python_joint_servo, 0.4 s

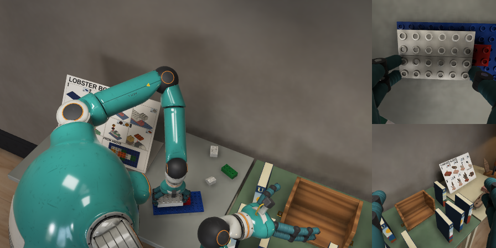R joints 27 74 44 135 -113 83 -52, 427 -381 535, 97 7 -21, 6 -100 -4, 126, tips 0 -75 146, 12 74 147, -12 74 147. L joints 111 34 -116 120 -96 61 88, 322 96 51, 2 20 -98, 95 -31 -5, 87, tips 0 54 145, 12 -49 146, -12 -51 147. Torso joints 468. Base. Camera -138 -876 1439, 34 65 -68, 91 -41 6
right.servo_j([0.473, 1.300, 0.770, 2.354, -1.968, 1.444, -0.913])
right.gripper.move(0.126)
right.move_thumb(0.000, -0.075, 0.146)
right.move_index(0.012, 0.074, 0.147)
right.move_middle(-0.012, 0.074, 0.147)
left.servo_j([1.933, 0.596, -2.017, 2.091, -1.683, 1.067, 1.535])
left.gripper.move(0.087)
left.move_thumb(0.000, 0.054, 0.145)
left.move_index(0.012, -0.049, 0.146)
left.move_middle(-0.012, -0.051, 0.147)
torso.move(0.468)
base.move(0.000, 0.000, 0.000)

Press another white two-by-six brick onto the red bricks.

right.servo_j([0.479, 1.307, 0.770, 2.351, -1.966, 1.444, -0.910])
left.servo_j([1.906, 0.626, -2.027, 2.092, -1.715, 1.025, 1.516])
left.gripper.move(0.072)
left.move_thumb(0.000, 0.015, 0.140)
left.move_index(0.012, -0.021, 0.144)
left.move_middle(-0.012, -0.019, 0.143)
torso.move(0.467)
